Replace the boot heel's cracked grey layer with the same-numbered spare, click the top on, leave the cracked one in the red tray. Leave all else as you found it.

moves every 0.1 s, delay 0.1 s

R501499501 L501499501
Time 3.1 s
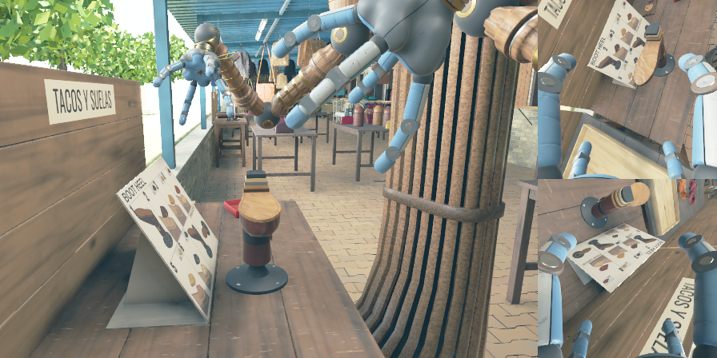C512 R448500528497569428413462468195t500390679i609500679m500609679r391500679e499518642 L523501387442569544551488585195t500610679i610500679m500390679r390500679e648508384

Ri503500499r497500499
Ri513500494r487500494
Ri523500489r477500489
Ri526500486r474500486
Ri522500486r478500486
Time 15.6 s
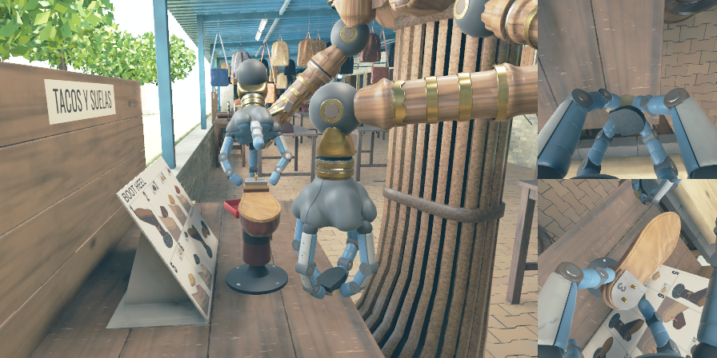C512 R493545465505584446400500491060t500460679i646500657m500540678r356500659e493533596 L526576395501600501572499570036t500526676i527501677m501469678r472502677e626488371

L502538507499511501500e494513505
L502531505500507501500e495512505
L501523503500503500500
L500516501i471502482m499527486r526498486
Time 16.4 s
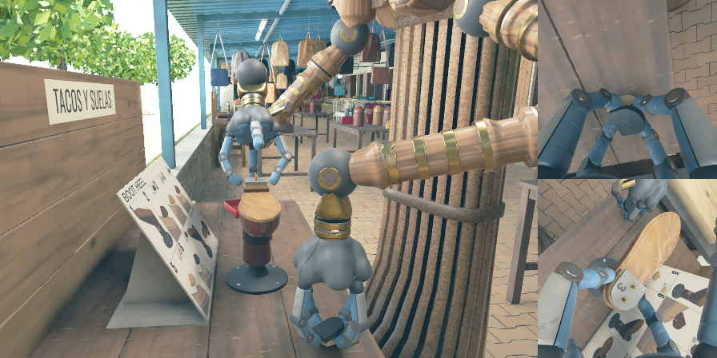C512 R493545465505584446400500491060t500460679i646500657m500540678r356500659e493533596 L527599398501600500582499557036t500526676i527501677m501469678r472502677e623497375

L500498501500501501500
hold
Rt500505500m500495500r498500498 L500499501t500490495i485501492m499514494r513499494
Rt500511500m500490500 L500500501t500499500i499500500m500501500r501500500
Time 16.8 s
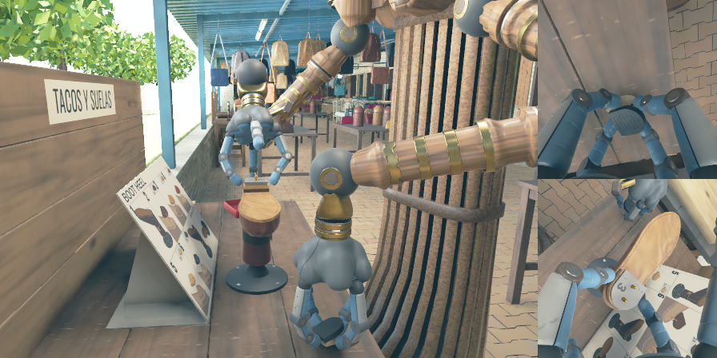C512 R493545465505584446400500491060t500460679i646500657m500540678r356500659e493533596 L527599398500600500583500556036t500526676i527501677m501469678r472502677e624497375

Rt500502499i500500501m500497499 Lt500501500i501500500m500499500r499500500
Rt500505498i496500504m500492497r501500500 L501500501t500502500i502500500m500498500r499500500
Rt500507496i492500506m500488495r504500503 Lt500503500i503500500m500498500r498500500
Rt500509497i492500506m500488495r507500506 Lt500503500i503500500m500498500r498500500
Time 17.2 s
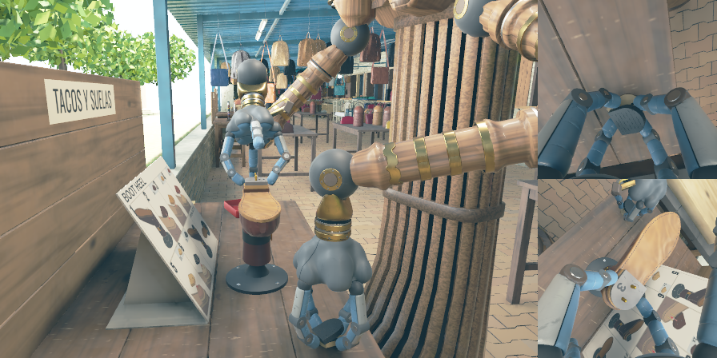C512 R493545465505584446400500491049t500465678i645500658m500534678r358500661e493533596 L526600398500600500583500556040t500527676i528501677m501468678r470502678e624498375

Ri492500506m500489496r506500505 Lt500510501i510499501m499492500r491499500
Ri492500506r505500503 L500500501t500510502i510499501r490498501
Ri492500505r505500503 Lt500509502i509499501
Ri492500505 L501501502t500505501m500497501
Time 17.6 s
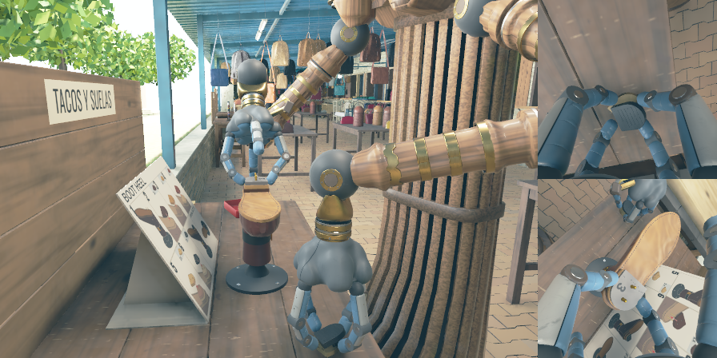C512 R493545465505584446400500491046t500467678i635500666m500533678r368500669e493533596 L526600398500600500583500556055t500536677i536500678m500462678r463502678e624498375

Ri492500505r499500499 L501501502r498499501
Ri492500505 L500501501i501500500
R500496501i491500505 Li501500500
R500491501i491500504 Lr499500500
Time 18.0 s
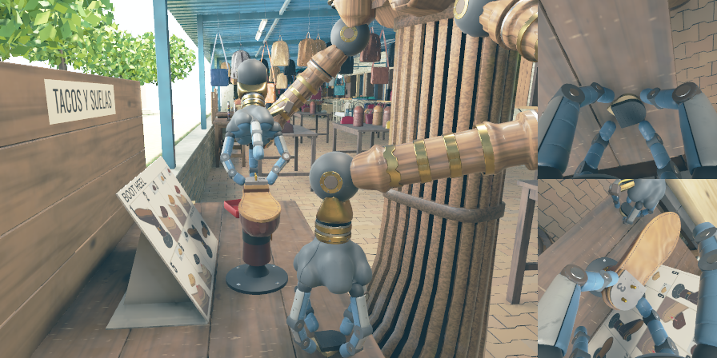C512 R493545465505584446400500491046t500467678i625500672m500533678r376500674e493533596 L526601398500600500583500556063t500541678i541500679m500459679r459500679e623498375

R501487502
R501486502
R500484501
R500480501
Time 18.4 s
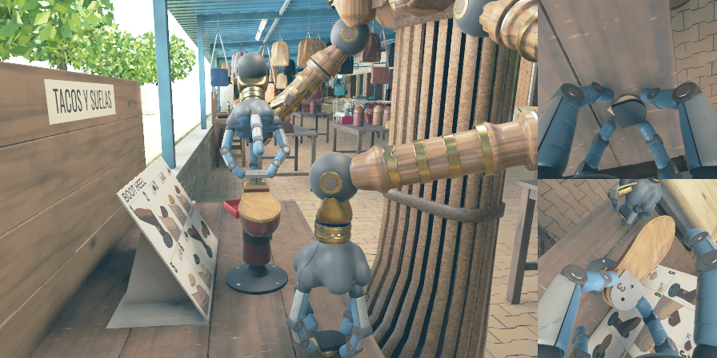C512 R493540465505584446400500491046t500467678i617500676m500533678r376500674e491531595 L526601398500600500583500556063t500541678i542500679m500459679r458500679e623498375

R500482511501497501500e488487502
R497490529504494503500e490487516
R496499543507492505500e495491526
R495507549508490506500e499493532
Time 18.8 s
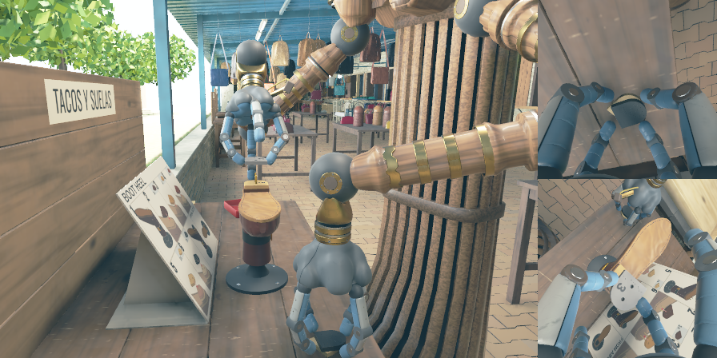C512 R492534471505586449401498487046t500467678i616500676m500533678r376500674e487526597 L526601398500600500583500556063t500541678i542500679m500459679r458500679e623498375

R495512551508490506500e502493535
R495513552509490506500e503492536
R495513552510489506500e504490536
R495514551509489506500e506489537
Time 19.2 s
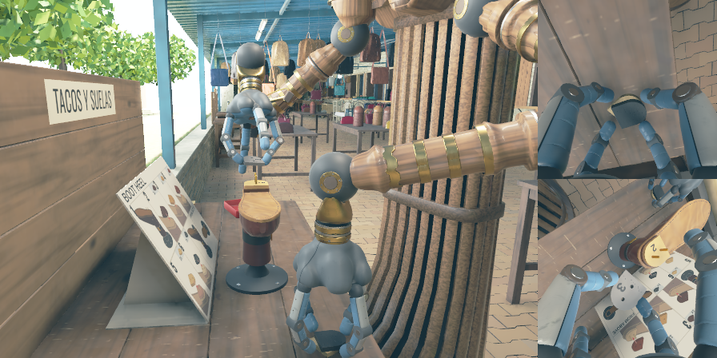C512 R490538493503591459405490471046t500467678i616500676m500533678r376500674e488523613 L526601398500600500583500556063t500541678i542500679m500459679r458500679e623498375

R494515552509490506500
R494515552509490506500
R495516551509490505500 L501499501
R495518551508490504500e514485540
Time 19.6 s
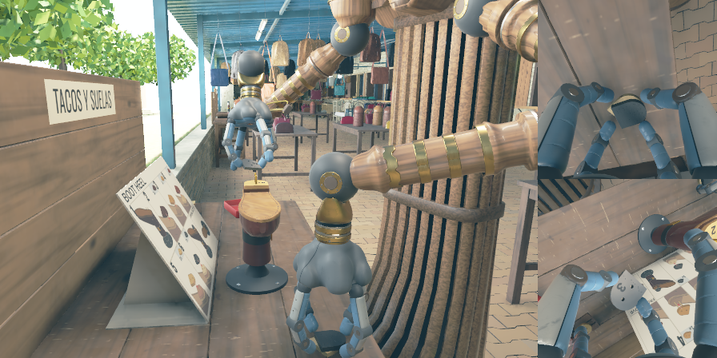C512 R487545516499596471412485455046t500467678i616500676m500533678r376500674e493520631 L526601398500600500583500556063t500541678i542500679m500459679r458500679e623498375

R495519550508489503500
R495520550507489503500
R495521549506490503500
R495522548506490502500
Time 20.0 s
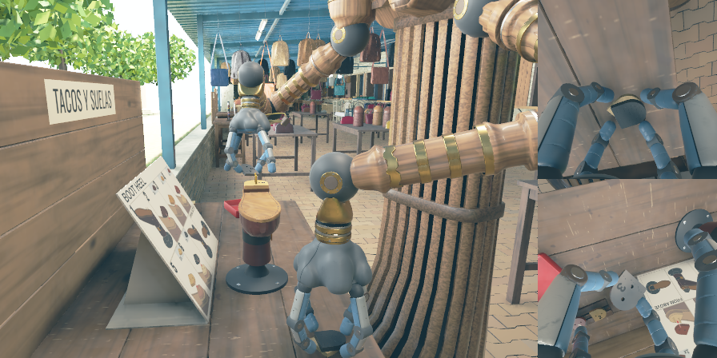C512 R484554538497598481422486439046t500467678i616500676m500533678r376500674e503514650 L527601398500600500583500556063t500541678i542500679m500459679r458500679e624498375

R495522547506490501500
R495523547506490500500e522478532
R496525547505490500500
R496526546505490500500
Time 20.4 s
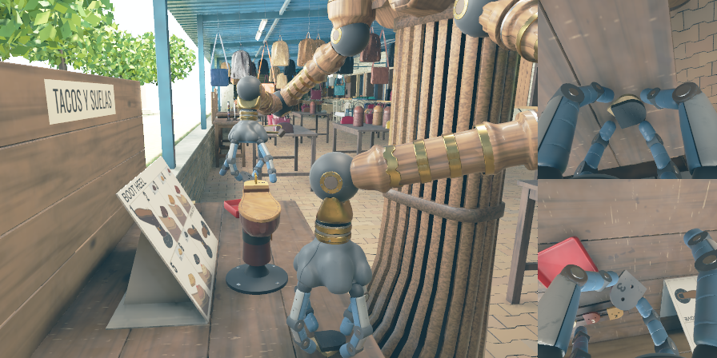C512 R482564559497599489433489427046t500467678i616500676m500533678r376500674e515506667 L527601398500600500583500556063t500541678i542500679m500459679r458500679e623498375

R496526545505490499500
R495526545504490499500
R495525544504490499500
R496524542504490500500
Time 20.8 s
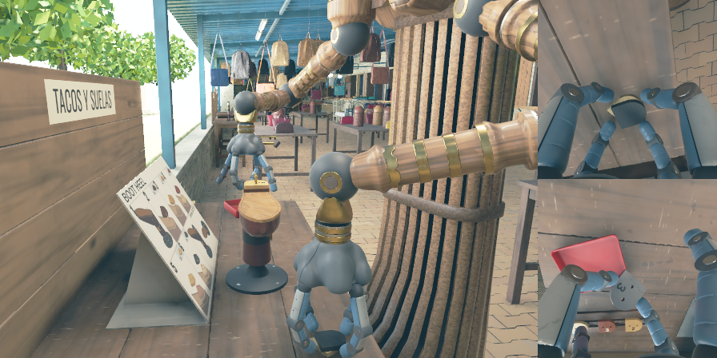C512 R480577580499600495446495416046t500467678i616500676m500533678r376500674e525497677 L526601398500600500583500556063t500541678i542500679m500459679r458500679e623498375

R497520535503492500500
R498514524503495500500
R500507513502498500500
R500502506
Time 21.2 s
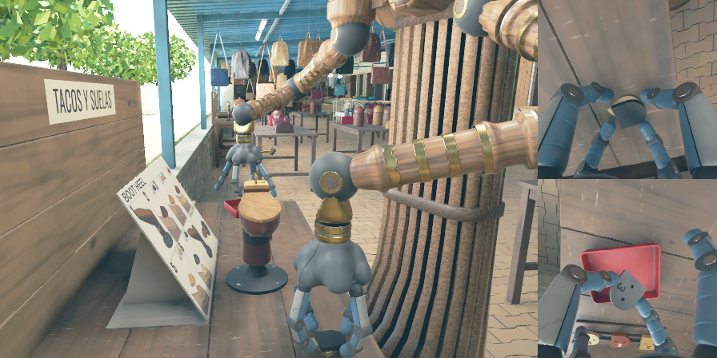C512 R478586595500600499457499410046t500467678i616500676m500533678r376500674e531492682 L527601398500600500583500556063t500541678i542500679m500459679r458500679e623498375

hold
hold
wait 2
R501499499
R502500498 L501500499
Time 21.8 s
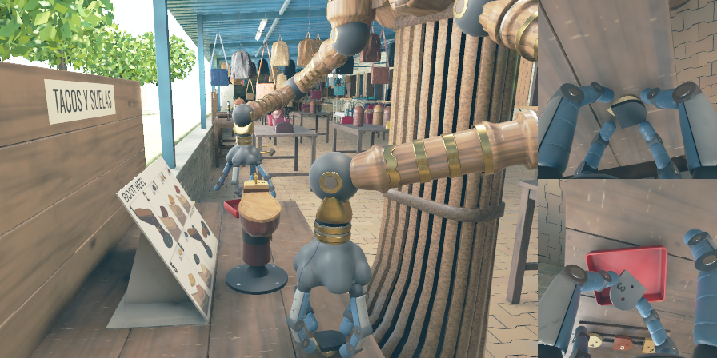C512 R478587597500600500457500410046t500467678i616500676m500533678r376500674e531491683 L526601398500600500583500556063t500541678i542500679m500459679r458500679e623498375

hold
hold
hold
R500506500 L501499500500503500500t500499500i498500500m500503499r503500499
R499514501500499500500 L502499500500506500500t500496499i494500498m500508498r508500498
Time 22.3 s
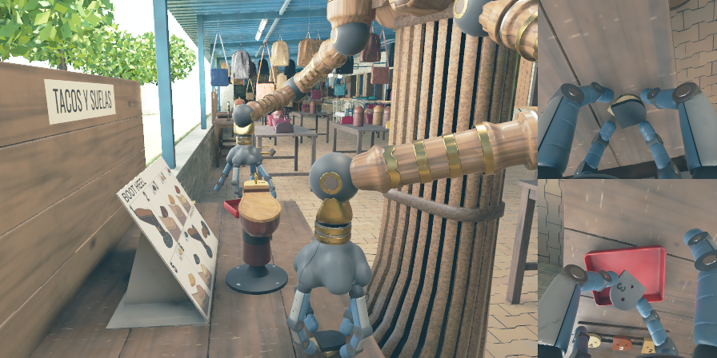C512 R478587596500600500457500410046t500467678i616500676m500533678r377500674e531492683 L526601398500600500583500556063t500541678i542500679m500459679r458500679e623498375

R499519501 L502499500500509500500t500499500i499500500m500502499r502500499
R500520500 L502499499500513500500m500499501r499500501
R501517500 L502500499500515500500m500496501r497500501
R501513501 L503500499500515500500
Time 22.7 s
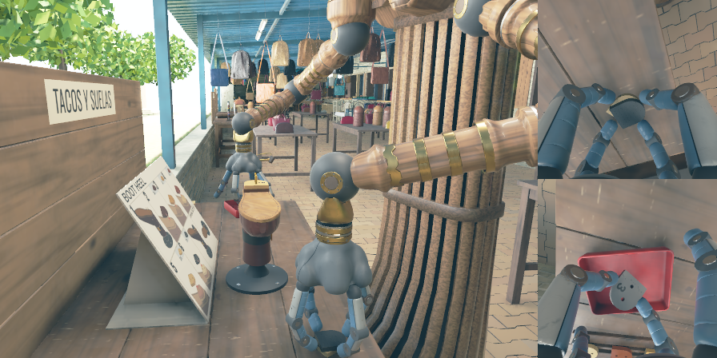C512 R477595596501600500458500409046t500467678i616500676m500533678r377500674e531495681 L527601398500600500590500544057t500539678i539500678m500462678r462500678e623496374

R501509500 L503499500500514500500m500499500e495490495
R501507500 L502499500500513500500
L502499500500510500500
L502499500500506500500
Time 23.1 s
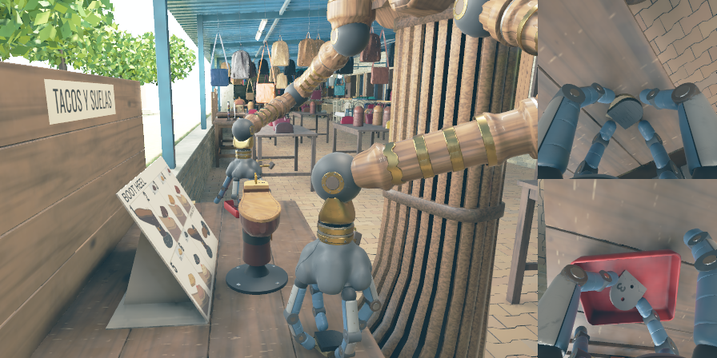C512 R477600597500600500458500409046t500467678i616500676m500533678r377500674e531498680 L528601398500600500597500523060t500540678i540500678m500460679r460500679e621492372

R501500500
R501500500
hold
hold
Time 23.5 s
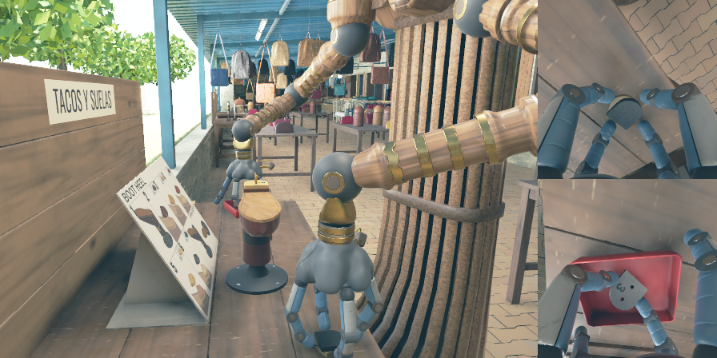C512 R477600597500600500458500409046t500467678i616500676m500533678r377500674e531498680 L528601398500600500598500517060t500540678i540500678m500460679r460500679e621491372

R501501500t500504498m500495498r497500498 L501500500t500495500i495500500m500506500r505500500
Rt500501500m500499500r499500500 L501501500t500490500i490500500m500511500r511500500
R501501500t500499500m500501500 Lt500489500i489500500m500512500r512500500
Rt500498500m500502500r499500499 Lt500489500i488500500m500499500r512500500
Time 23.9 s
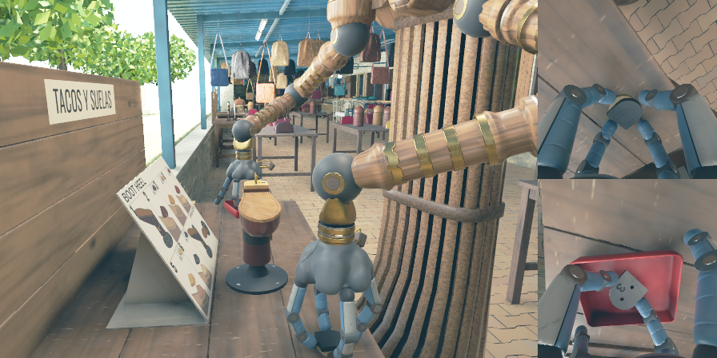C512 R477600597500600500458500409047t500467678i616500676m500533678r377500675e531498680 L528601397500600500598500518051t500535679i536500679m500464679r464500679e621491372

Rt500498500m500502500 Lt500499499i497499498m500506497r503500498
R500497500t500497500i502500499m500503500 Lt500494495i491499494m500515492r509500494
R500487500t500494500i514500493m500506500r488500492 Lt500490493i485499490m500525488r517501489
R500476500500501500500i517500491m500506500r485500490 Li486499493m500521491r516500492
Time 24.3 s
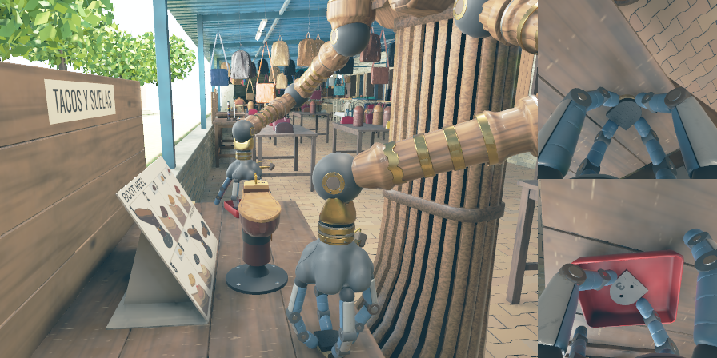C512 R477600597500600500458500409052t500464678i617500676m500536678r377500674e531498680 L528601397500600500598500518046t500532679i531501678m500466679r470500679e621491372

R497469499500503500500t500496500i520500488r482500487 Lt500488494i485498493m500522490r516499492
R491466497500506500500i517500488m500503501r488500491
R480476494500511500500i512500491r492500493
R470489492501516500500i507500494 Lm500521491
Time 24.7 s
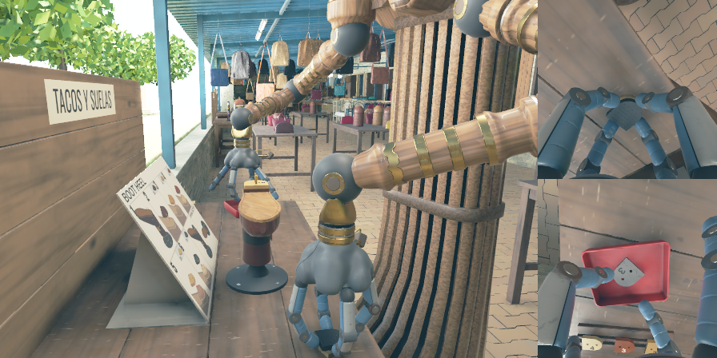C512 R475587596500600500453500412063t500458678i638500664m500541678r359500662e530493681 L528601397500600500598500518044t500531678i530500677m500467678r471500677e621491372

R466496491501518500500r497500497 L500497500
R466497490501518501500i502500498r495500496 L500493500
R468498490501518501500 L501489500i486498494m500522490
R468500491500518501500e479510481 L502487501
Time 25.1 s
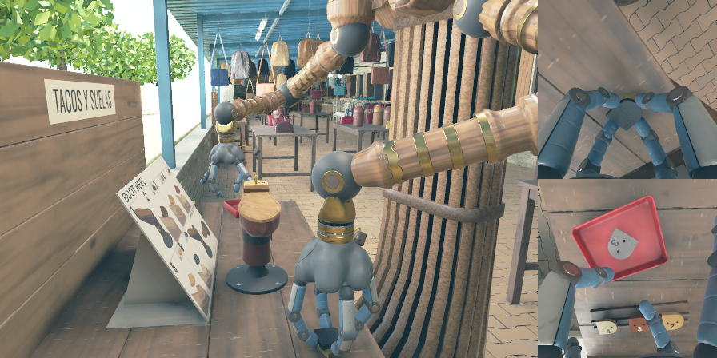C512 R461584592500600501432501427064t500458678i645500658m500542679r357500661e521499675 L528600397500600500598500518044t500531677i530500677m500467679r471500677e621491372

R467502491500518502500r499500499e479509481 L502487501
R467504491501518502500 L501487500
R467506491501518501500 L500492500
R467507491501517501500
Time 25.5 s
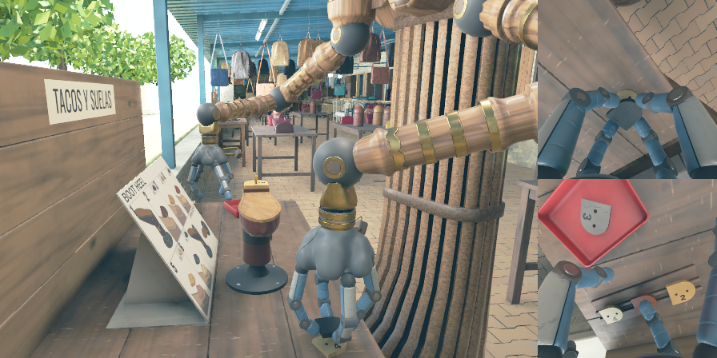C512 R445585588500600502414501450064t500458678i646500658m500542679r354500657e512503666 L528594398500600500598500517044t500531677i530500677m500467679r471500677e622488371

R469508491501516502500
R472507492501516502500
R479505494500512502500
R487503496500507502500e490501490
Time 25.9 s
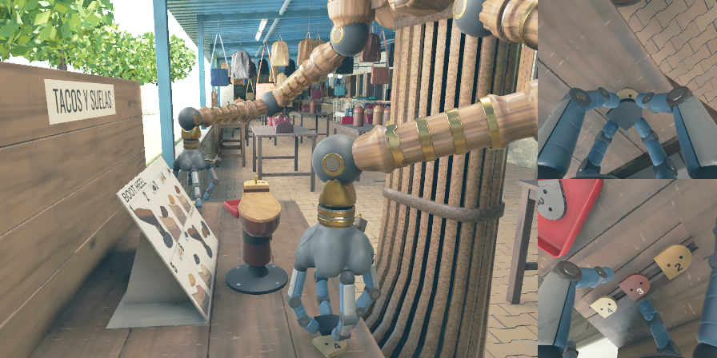C512 R431589584501600503403502474064t500458678i646500658m500542679r354500657e503508656 L528594397500600500598500518044t500531677i530500677m500467679r471500677e622488371

R494501498500503501500
R499500500500501501500
hold
R501499500
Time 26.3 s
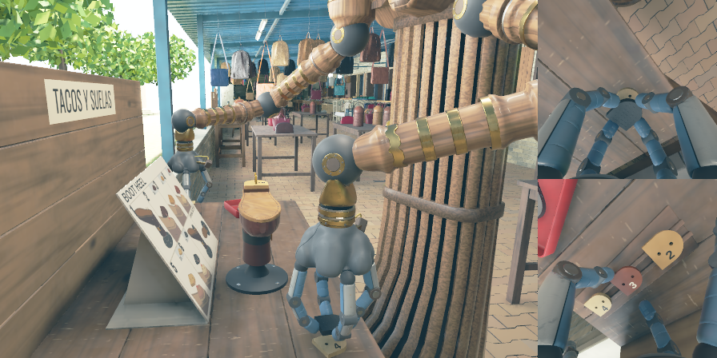C512 R427590583500600504402501481064t500458678i646500658m500542679r354500657e501508654 L528594397500600500598500518044t500531677i530500677m500467679r471500677e622488371

Lm499523489r515499493
hold
R501503501m500498499
R502509501t500504499i498500502m500493498r503500502
R502512500t500501500i501500500m500498500r501500500
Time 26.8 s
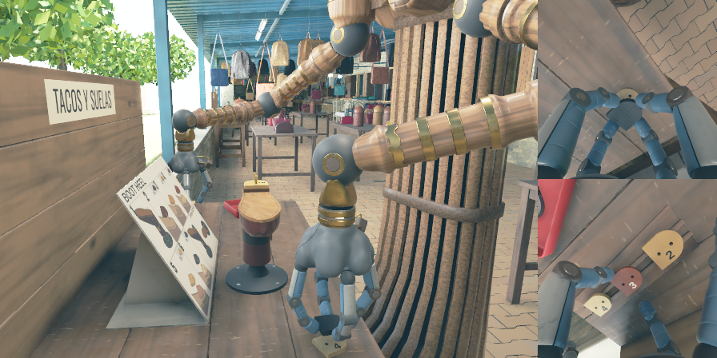C512 R427591583500600503402500481064t500458678i646500658m500542679r354500657e501509654 L528594397500600500598500518044t500531677i530500677m500467678r471500677e622488371

R501513500t500502499i499500501m500496499r501500500
R501512500t500507498i496500504m500489497r504500503
R501510501t500500501i499500500m500499500r499500499
R501507501t500504499i499500500m500493498r500500501
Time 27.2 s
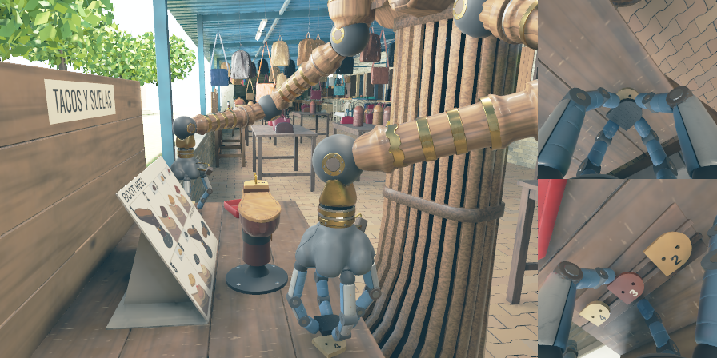C512 R427597583500600503402500481054t500462677i644500660m500536677r356500659e502511652 L528594397500600500598500518044t500531677i530500677m500467678r471500677e622488371

Rt500496502i504500496m500508503r498500499
Rm500506502r498500499
R501499500i503500498
hold
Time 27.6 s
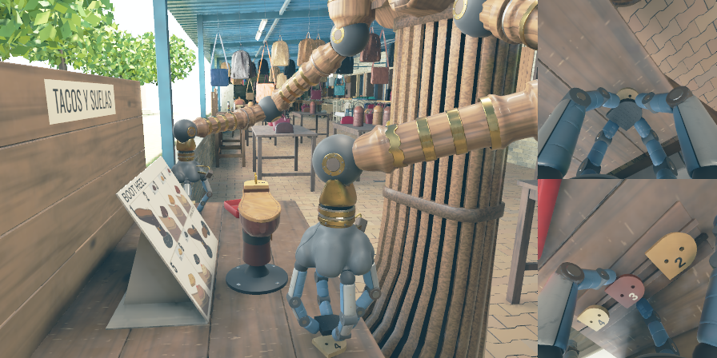C512 R427599583500600503402500481056t500461678i645500658m500537678r355500658e503512652 L528594397500600500598500518044t500531677i530500677m500467678r471500677e622488371

Rt500506500m500494500
Rt500511500m500489500 Lt500488494i487497494r515498493
Rt500504498i499500501m500495498r501500501
Rt500501500m500499500r501500500
